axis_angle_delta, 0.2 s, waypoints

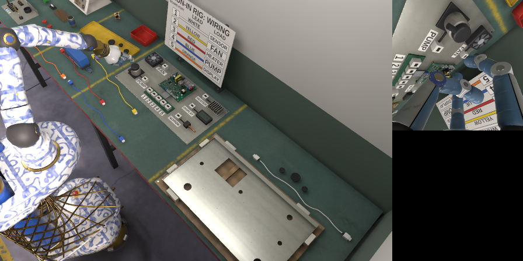R 632 166 952, 60 -7 -79, 79 20 58, 31, tips 0 28 103, 18 11 147, -18 11 147. Base. Camera 86 -948 2118, 37 41 -83, 74 -67 0

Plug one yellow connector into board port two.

position: -5.5 -3.6 -3.4; rotation: -0.55 0.56 0.62 58.6; gripper: 3.0; thumb: 0.0 0.0 0.0; index: 0.0 0.0 0.0; middle: 0.0 0.0 0.0
base: 0.0 0.0 0.1
